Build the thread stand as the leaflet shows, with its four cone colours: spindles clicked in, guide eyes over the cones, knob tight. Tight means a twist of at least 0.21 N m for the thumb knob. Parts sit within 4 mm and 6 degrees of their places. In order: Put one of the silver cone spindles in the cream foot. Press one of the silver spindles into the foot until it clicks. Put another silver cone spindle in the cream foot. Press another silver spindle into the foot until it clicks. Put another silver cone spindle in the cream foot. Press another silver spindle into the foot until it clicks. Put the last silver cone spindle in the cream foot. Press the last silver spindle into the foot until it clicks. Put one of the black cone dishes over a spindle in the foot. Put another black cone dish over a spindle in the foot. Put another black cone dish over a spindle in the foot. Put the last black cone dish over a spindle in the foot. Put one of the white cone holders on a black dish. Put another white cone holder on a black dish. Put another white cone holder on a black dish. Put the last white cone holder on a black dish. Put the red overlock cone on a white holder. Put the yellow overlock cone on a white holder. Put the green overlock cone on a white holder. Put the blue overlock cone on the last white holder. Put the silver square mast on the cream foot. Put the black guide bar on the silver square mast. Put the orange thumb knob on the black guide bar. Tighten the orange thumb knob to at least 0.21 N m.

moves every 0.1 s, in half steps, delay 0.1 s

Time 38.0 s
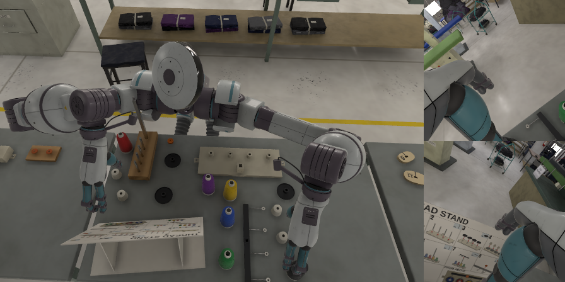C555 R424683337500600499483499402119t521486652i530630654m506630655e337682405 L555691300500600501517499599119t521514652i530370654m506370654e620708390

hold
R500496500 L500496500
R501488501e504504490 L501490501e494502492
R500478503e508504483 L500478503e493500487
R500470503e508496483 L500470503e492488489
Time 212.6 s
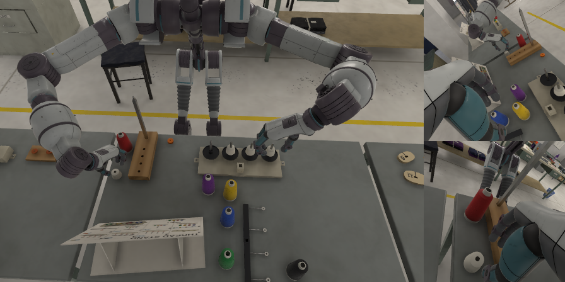C555 R395753392500600500554500584047t522525653i534592654m509591655e330681459 L552683370500600500600500504046t521475653i534409655m509408654e632665456

R488556507e498510506
R497552503
R500538500
R500524500
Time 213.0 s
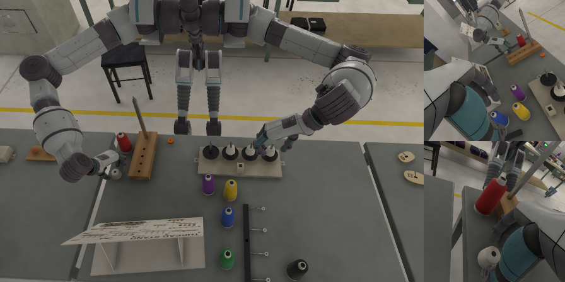C555 R392764393499600500554500584047t522525653i534592654m509591655e330684459 L552683370500600500600500504046t521475653i534409655m509408654e632666456

hold
R500502500
hold
hold
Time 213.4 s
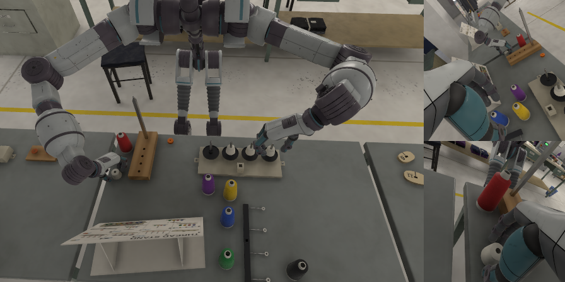C555 R392766393499600500554500584047t522525653i534592654m509591655e330685459 L552683370500600500600500504046t521475653i534409655m509408654e632666456

Rt499502500i500499500m500498500
Rt499505500i500496500m500495500
Rm500495500
Rt500505500i500496500m500494500
Rt500504500i500496500m500494500
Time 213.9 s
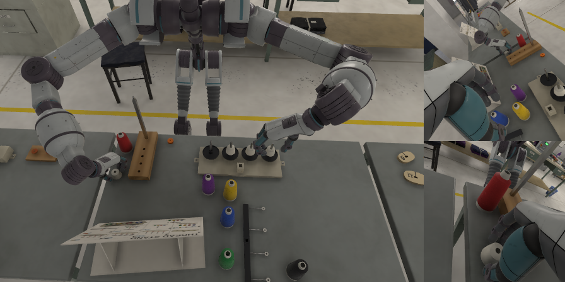C555 R392766393499600500554501584038t521529653i534588654m509587655e330685459 L552683370500600500600500504046t521475653i534409655m509408654e632666456

Rt500504500i500496500m500494500
Rt500499500i500496500m500499500
Ri500496500
Ri500496500
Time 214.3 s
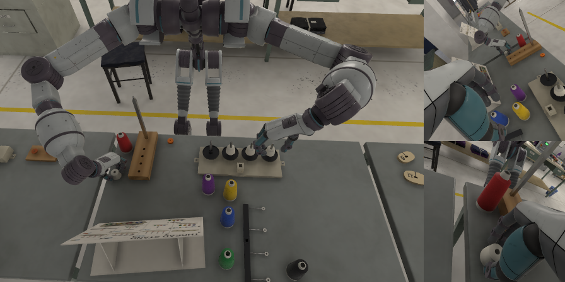C555 R392766393499600500554501584033t521530654i534584654m509583655e330685459 L552683370500600500600500504046t521475653i534409655m509408654e632666456

Ri500496500
Rt500505499i499500500m500497499
Rt501509498i499499499m499496498
hold
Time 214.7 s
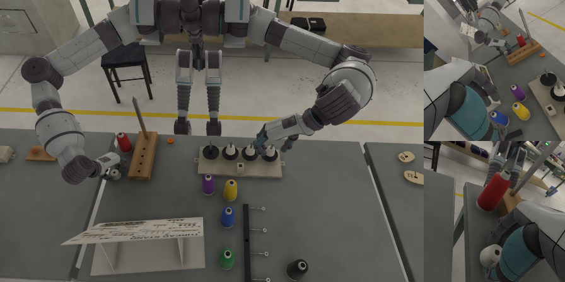C555 R392766393499600500554501584032t521530653i533582655m509582655e330685459 L552683370500600500600500504046t521475653i534409655m509408654e632666456

Ri500497499m500496499
hold
Rt500506499
hold
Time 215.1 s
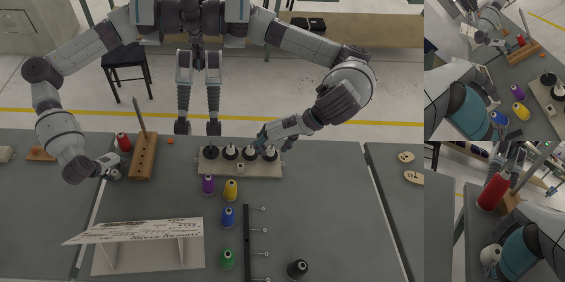C555 R392766393499600500554501584031t522531653i534582654m509582655e330685459 L552683370500600500600500504046t521475653i534409655m509408654e632666456

R500496500
R500478500500502500500
R504452499500504500500
R520428496500508500500
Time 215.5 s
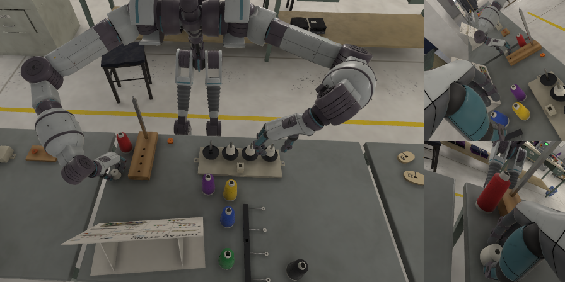C555 R392763393499600500555501584031t522531653i534582654m509582655e330683460 L552683370500600500600500504046t521475653i534409655m509408654e632666456

R539418495500510500500e500472492
R567428500500512500500e507476483
R589446509500512500500t500507499e513486479
R601464518502512501500t500508499m500495499e515496477
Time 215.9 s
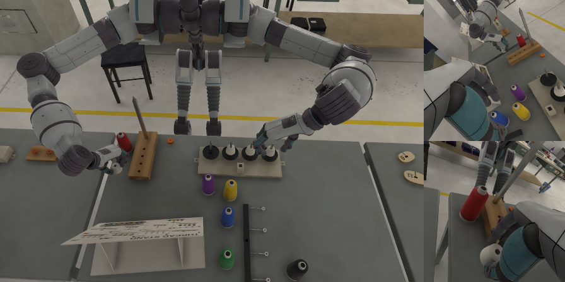C555 R403748393499600499561501579031t522531653i534582654m509582655e331679457 L551683370500600500600500504046t521475653i534409655m509408654e632665456

R602468521501514498500t500509498i499496499m499495498e518498476
R605472526501514498500e517500478
R604472528501514498500e523500474
R606474528501514498500e526502470
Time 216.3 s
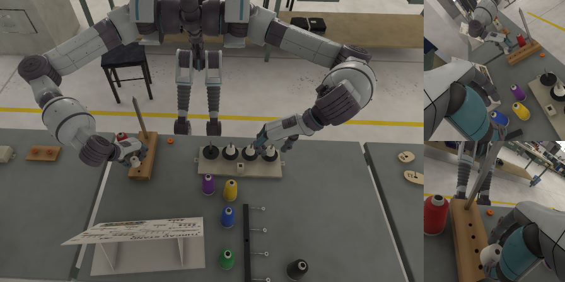C555 R424741397498600500568502573030t522531653i533582654m509582654e335678451 L551683370500600500600500504046t521475653i534409655m509408654e632665456

R606476528501514498500e529500467
R606478528501514498500e531502466
R604478530501514496500e533502466
R606478530499512496500e538502464
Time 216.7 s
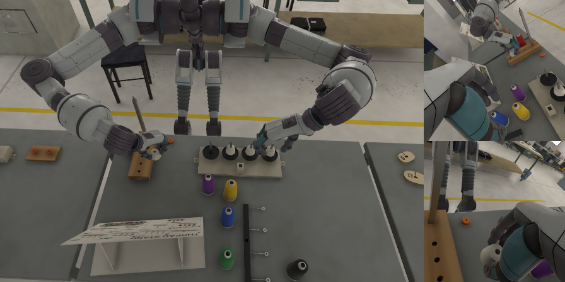C555 R446736402498600500575502566030t522531653i533582654m508582654e342678444 L552683370500600500600500504046t521475653i534409655m509408654e632665456

R606478530499512498500e541500460
R606478530501514498500t499509498e546500458
R606480530501514498500e551500457
R606480528499514498500e555496456
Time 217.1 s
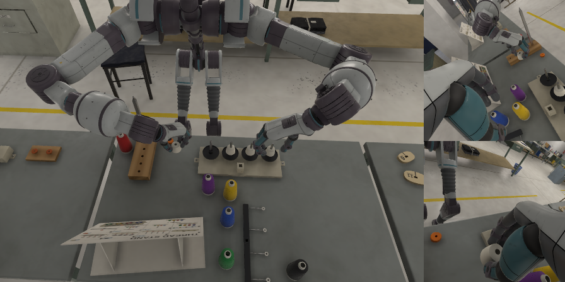C555 R468731409498600500581501558030t521531653i533582654m508582654e351678435 L552683370500600500600500504046t521475653i534409655m509408654e632666456

R606482530499514498500e559496457
R605486532501514498500e561496458
R599492530501512498500e562498461
R576510523499510498500e551510472
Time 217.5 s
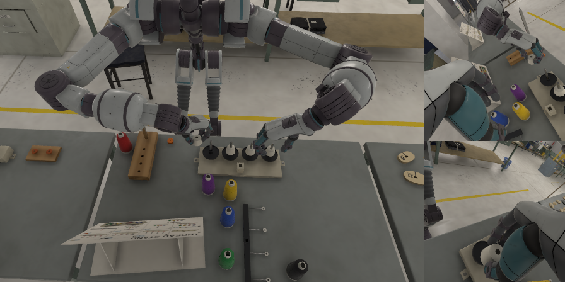C555 R490728415498600500586501550030t521531653i533582654m508582654e365676425 L552683370500600500600500504046t521475653i534409655m509408654e632665456

R550524515499508498500e530514484
R523524507e514512494
hold
Rt499507499m501496499
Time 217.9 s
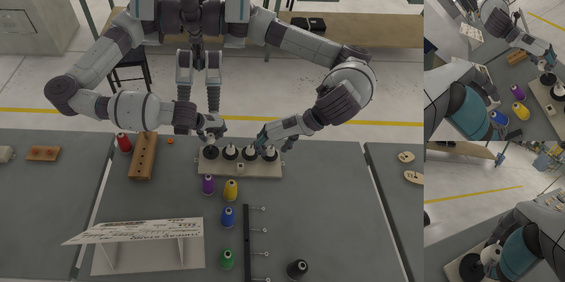C555 R499731417499600500589501546030t521531653i533582654m508582654e369678423 L552683370500600500600500504046t521475653i534409655m509408654e632665456

Rt499506499i500497500
hold
R502502501i500498500
R501504502
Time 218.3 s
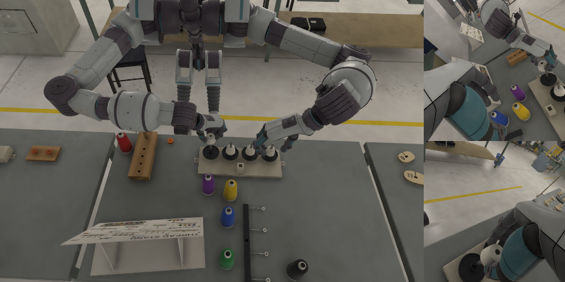C555 R499731417499600500589501546031t520531653i534582655m510582655e369678423 L552683370500600500600500504046t521475653i534409655m509408654e632665456

R501506502
R501506502
R502508501
R500510500
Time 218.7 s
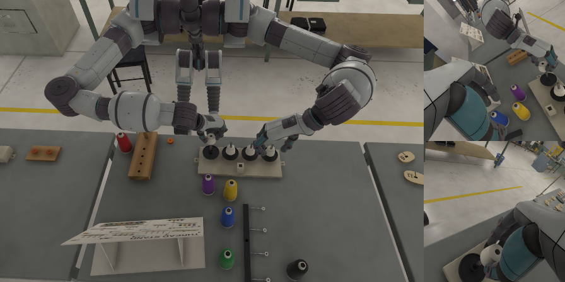C555 R499732418499600500589501546031t520531653i534582655m510582655e369679423 L552683370500600500600500504046t521475653i534409655m509408654e632665456

R500512500
R500512500
R500510500
R500510500
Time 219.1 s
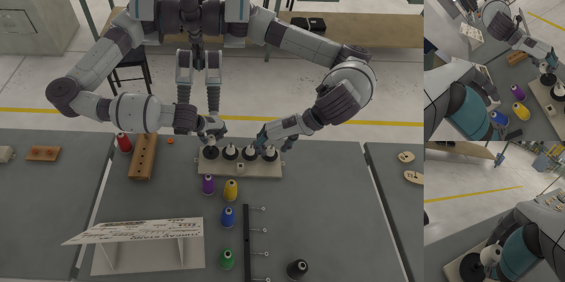C555 R499735418499600500589501547031t520531653i534582655m510582655e369680423 L552683370500600500600500504046t521475653i534409655m509408654e632665456

Rt501506499
hold
hold
R500516500
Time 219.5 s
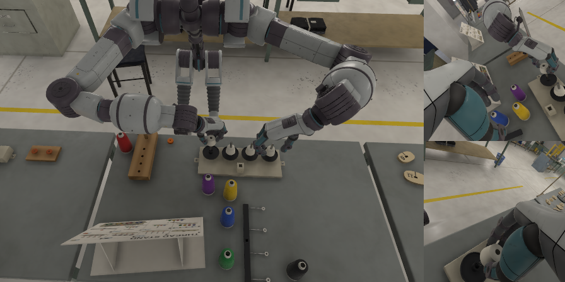C555 R499736418499600500589500546031t521531653i534582655m510582655e369681423 L552683370500600500600500504046t521475653i534409655m509408654e632665456

R500532500
R501544498e499520504
R501548498e501520504
R500552500e498524506
